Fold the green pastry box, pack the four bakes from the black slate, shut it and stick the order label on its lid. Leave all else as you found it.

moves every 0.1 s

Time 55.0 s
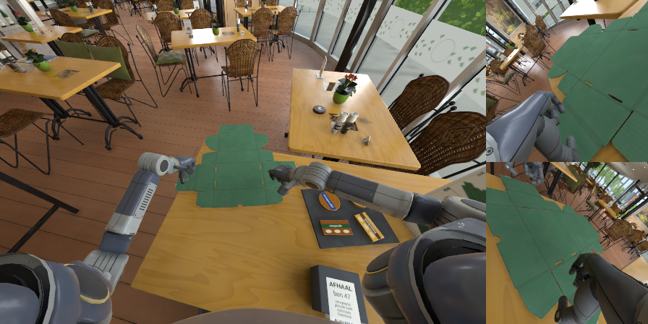C552 R538654341500600501447499585027t517518607i516576608m506543574r490540566l479539560e616585276 L441654352499600497473497404030t516485607i516423607m506456574r490460566l479461560e411622259 E497552

R510500502503494502500t500501499i500498499 L514502474505515498500t500494498i500503499m500500499r500500499l500500499
R509502502503495502500e506482501 L513502474504514498500t500497499i500502500m500500501l500499500
R508502502502496502500t500502499e504480505 L511502476504513498500t500497499i500504499m500500499e512509476
R507502501502496501500e503483505 L510502478504512498500t501500500i500500501m500500501l500500501e512507479
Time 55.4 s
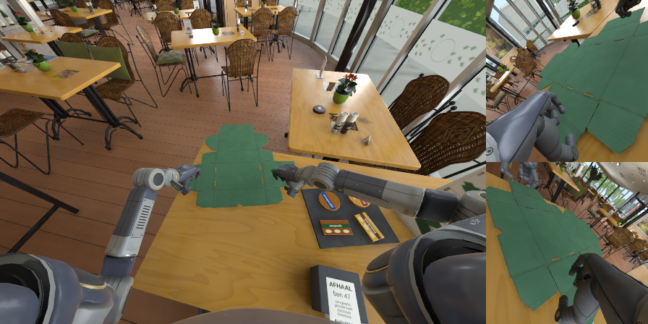C552 R542654342497600504440495580026t516518606i516575607m506543574r490540566l479539560e618577276 L446655342502600505454505412025t516481607i516426607m506456574r490460566l479460559e417628246 E497552

R505501500502497501500e501486505 L508502483503509498500r500500501
R503501500e500488506 L506501488501506499500i500499500
Re499493505 L503500494500503500500
R500500500
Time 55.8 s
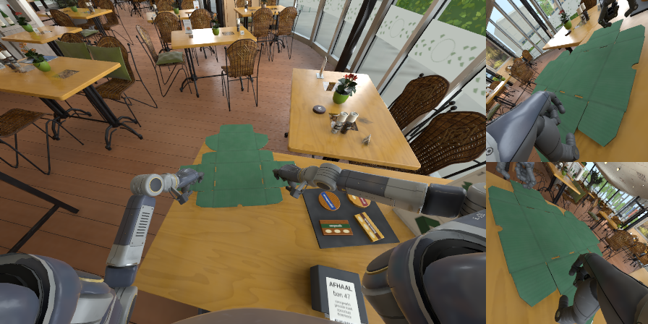C552 R543655343496600505439493579026t516519607i516575607m506543574r490540566l479539560e619572278 L449655338504600507447508416026t517481607i516425607m506456575r491460566l479461560e421630241 E497552

L499500499
hold
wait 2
R499499498
hold
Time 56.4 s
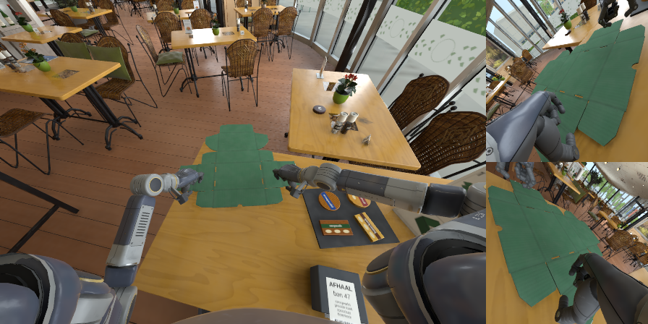C552 R543655342496600505439493579026t516519607i516575607m506543574r490540566l479539560e619572278 L448655338504600507447508416026t517481607i516425607m506456575r491460566l479461560e421629241 E497552

R499500499
R499500499500499500500
hold
hold
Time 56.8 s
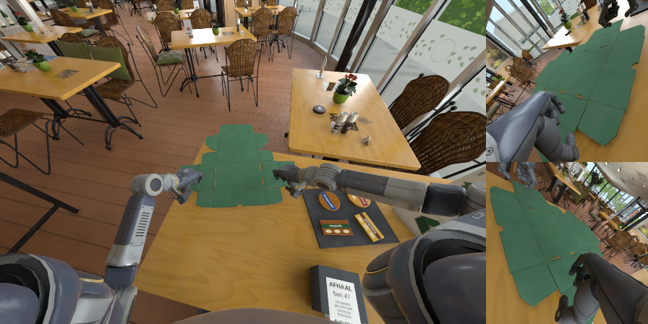C552 R543655342496600505438493578026t516519607i516575607m506543574r490540566l479539560e618572278 L448655338504600507447508416026t517481607i516425607m506456575r491460566l479461560e421629241 E497552

R500509500 L500509499
R500518501501500501500 L500518499
R499518501 L500519499
R500515500 L499515499
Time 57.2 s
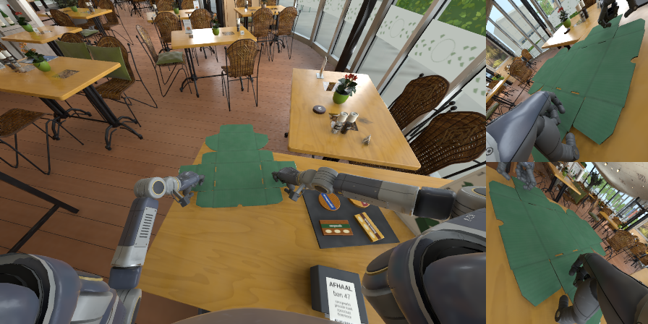C552 R542661343495600506438492578026t516519607i516575607m506543574r490540566l479539560e617576278 L449661338504600507447508416026t517481607i516425607m506456575r491460566l479461560e425630239 E497552

R500512499 L499512499
R499509499 L499509499
R500505499 L500505499500500499500
hold
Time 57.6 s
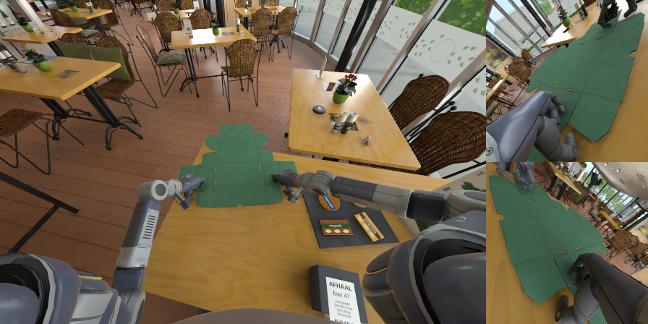C551 R542665343495600506438492578025t516519606i516575607m506543574r490540566l479539560e617579278 L448665338504600507447508416025t516481606i516425607m506456575r491460566l479461560e427631239 E497552

hold
hold
R500495500
R500488499t501499501
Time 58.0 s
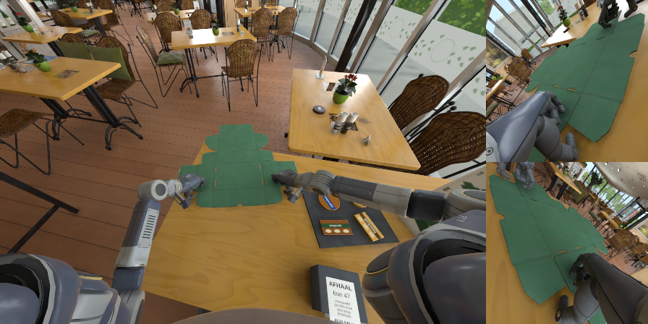C551 R543664343495600506438492578025t516519606i516575607m506543574r490540566l479539560e617578279 L448665338504600506447508415025t516481606i516425607m506456575r491460566l479461560e426631239 E497552

R499481499e504491497 Lt500501501
R499478499e504490497 L500502499501500500500
R499480499e503487500
R500485499e502488501 Lt500502501
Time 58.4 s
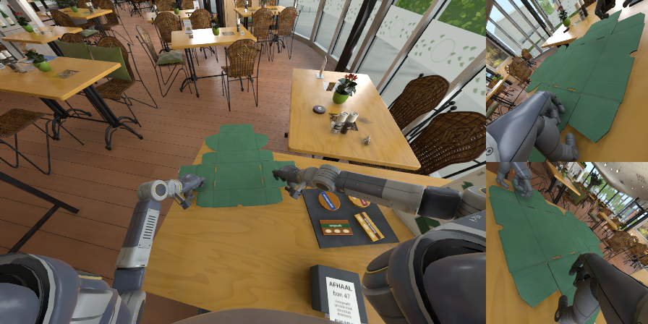C551 R542656343495600506438492578026t517518607i516575607m506543574r490540566l479539560e618574278 L448665338504600507447508416025t516481606i516425607m506456575r491460566l479461560e427631239 E497552

R500492499t500500499e501493501
R499497499e500498501
Re500499501
hold
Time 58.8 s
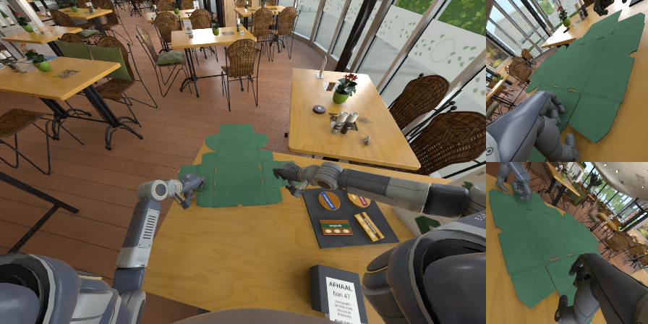C552 R542654343495600506438492578026t517518606i516575607m506543574r490540566l479539560e619572278 L448665338504600507447508416026t516482606i516425607m506456575r491460566l479461560e427631239 E497552

hold
R499499499500501501500
R496499498498503503500
R493499496496505506500 L499503499
R490498494495506510500e500501499
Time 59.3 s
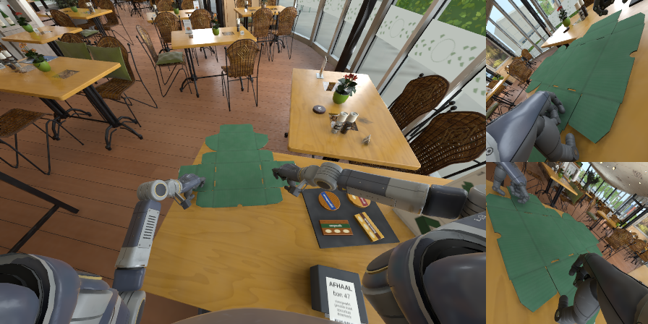C552 R541653342492600504441492580026t517518606i516575607m506543574r490540566l479539560e619573277 L448665338504600507447508416026t516482606i516425607m506456575r491460566l479461560e427631239 E497552

R487497493493509514500e501502497
R484495493491512517500e501506495
R481492493490514520500e501507494
R480489494488516523500e501507494
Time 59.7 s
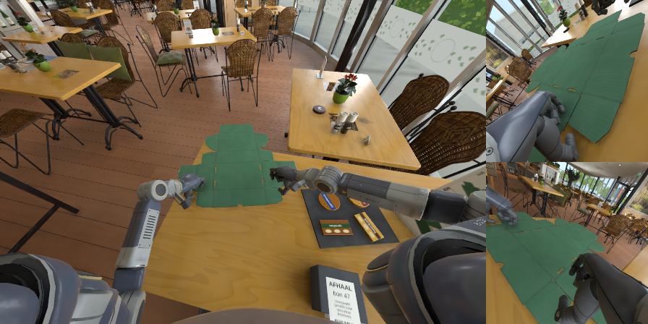C552 R533651339465593495460490591026t517518606i516575607m506543574r490540566l479539560e619575275 L448665338504600507447508416026t516481606i516425607m506456575r491460566l479461560e427631239 E497552

R480486496486518527500e500509493
R482483499484521529500e501509491
R484480503482523532500e500510491
R487478507481525534500e500512490
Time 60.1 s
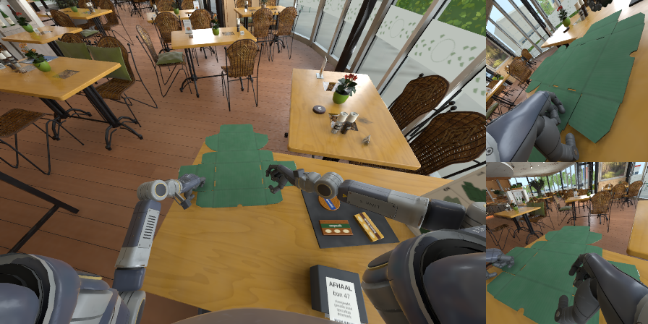C551 R524643339425566492493503600026t517518606i516575607m506543574r490540566l479539560e620580271 L448665338504600507447508416026t516481606i516425607m506456575r491460566l479461560e427631239 E497552

R494477511480527536500e499513488 Lt501502501
R500476515479529538500e499513487
R509477521476534542500
R517482521476534542500
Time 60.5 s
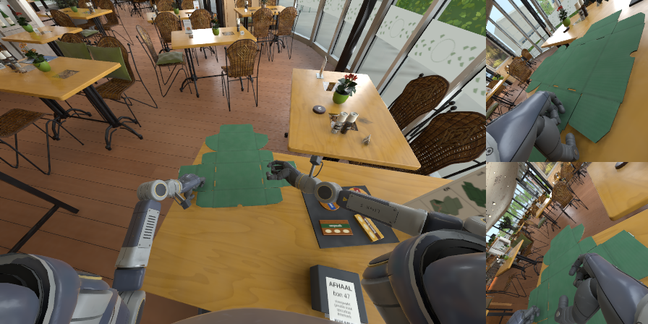C551 R523631347403515519524541588026t517518606i516575607m506543574r490540566l479539560e619585266 L448665338504600507447508416026t516481606i516425607m506456575r491460566l479461560e427631239 E497552

R526489521476534542500
R534497520476536543500
R541507517476537543500e495517485
R545517510475538543500
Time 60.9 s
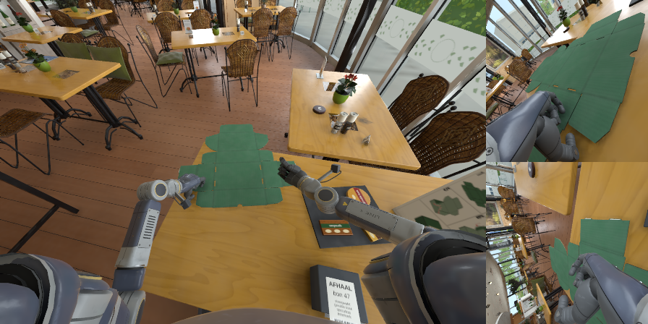C551 R539628358433475570520585549026t517518606i516575607m506543574r490540566l479539560e618592258 L448665338504600507447508416026t516481606i516425607m506456575r491460566l479461560e427631239 E497552

R546527502475539542500
R543535493475539541500e493515487
R536538487476538541500e494511492
R527533488478536542500e496507498
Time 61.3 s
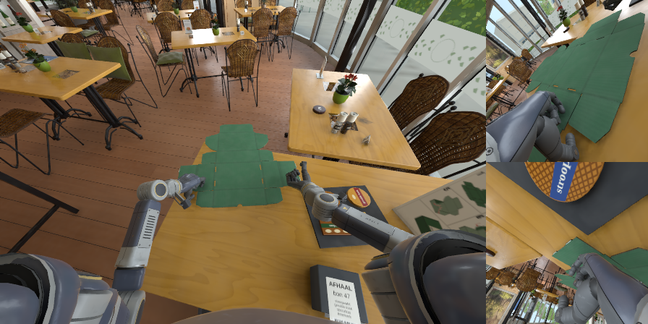C551 R561643357501487599476596513026t517518606i516575607m506543574r490540566l479539560e615599252 L448665338504600507447508416026t516481606i516425607m506456575r491460566l479461560e427631239 E497552

R516525492481533543500e497504504
R507518495483531542500e499501508
R500514495484530542500e499500509
R494511493485529540500e500499508
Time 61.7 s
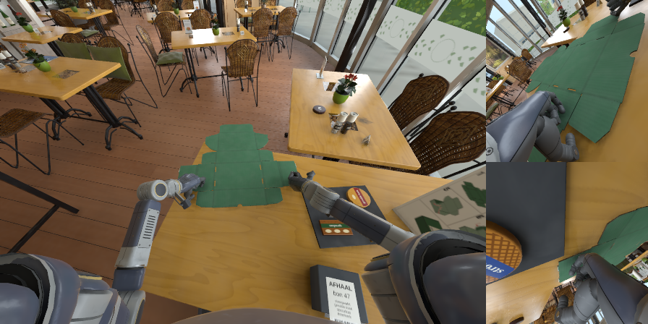C551 R567654354544530585426566515026t517518606i516575607m506543574r490540566l479539560e614600254 L448665338504600507447508416026t516481606i516425607m506456575r491460566l479461560e427631239 E497552

R490508492485528538500e499499508
R485506492486527536500e500499507
R482503492486525534500e499500507
R480500493486523532500e499500506
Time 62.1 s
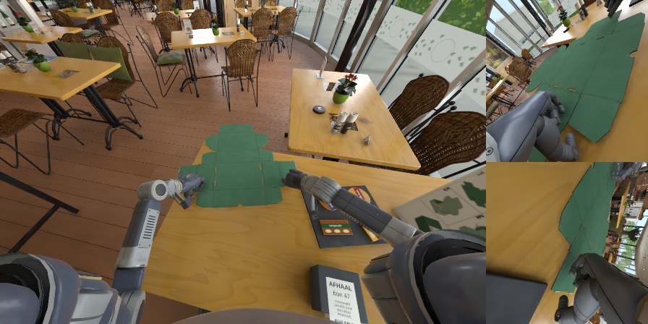C551 R563658350546567558412529536026t517518606i516575607m506543574r490540566l479539560e613600257 L448665338504600507447508416026t516481606i516425607m506456575r491460566l479461560e427631239 E497552

R479497493486521529500e499500506
R479495493486519526500e499500506
R480493494487517524500e499500505
R481492495489515521500e499500504
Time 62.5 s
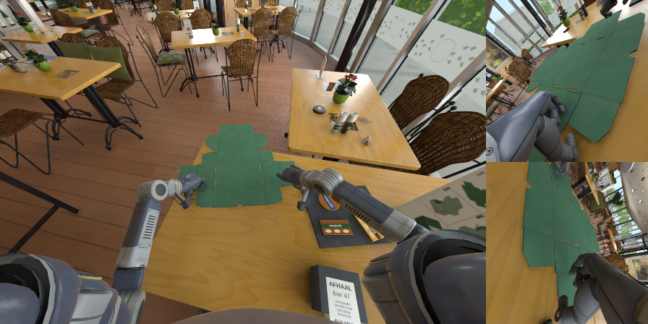C551 R553658346524593528420502560026t517518606i516575607m506543574r490540566l479539560e613600260 L448665338504600507447508416026t516481606i516425607m506456575r491460566l479461560e427631239 E497552

R483492496490513518500e499500504
R486492496491511515500e499500504
R489493497493509512500e499500503
R490495498494506509500e499500503 Lt501503500
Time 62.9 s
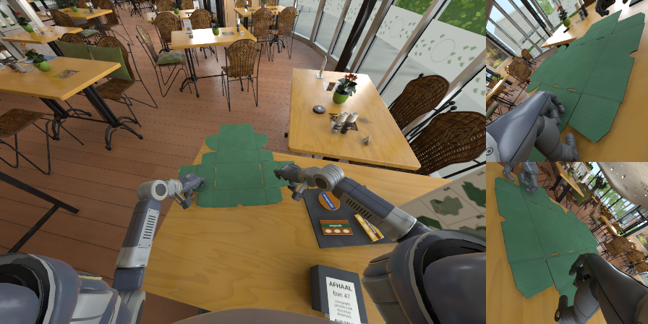C551 R544655343501600510436493576026t517518606i516575607m506543574r490540566l479539560e613600261 L448665338504600507447508416026t516481606i516425607m506456575r491460566l479461560e427631239 E497552

R493496499496504506500e499500503
Lt501503501
R499499499
R499499499500500500500
hold
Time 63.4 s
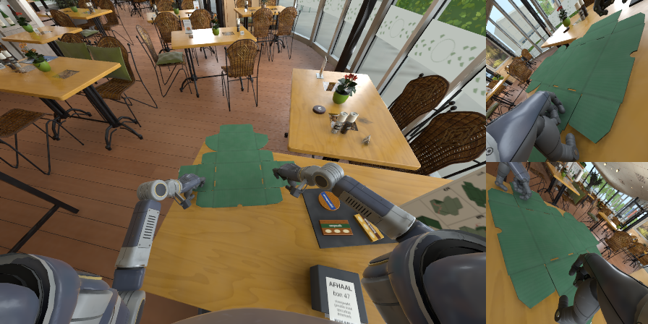C551 R542654343495600506439492579026t517518606i516575607m506543574r490540566l479539560e612600261 L448665338504600507447508416026t516482607i516425607m506456575r491460566l479461560e427631239 E497552

hold
R500510500
R500520500
R500521500
